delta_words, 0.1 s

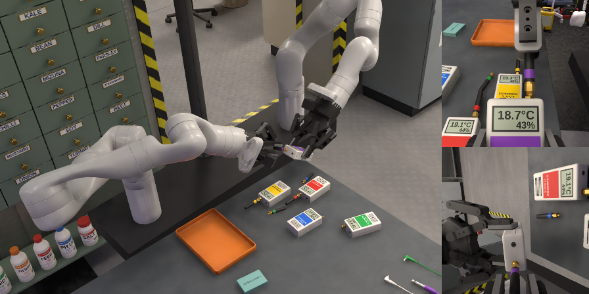R 52 826 1080, 63 57 53, -49 82 -30, 19. L 132 872 1133, -61 59 -53, -65 0 76, 44. Camera 971, -6 60 80, 100 10 0

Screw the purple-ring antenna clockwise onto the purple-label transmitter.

R away 1 tipnear 4 ccw 4 tipright 3 L right 0 close 10
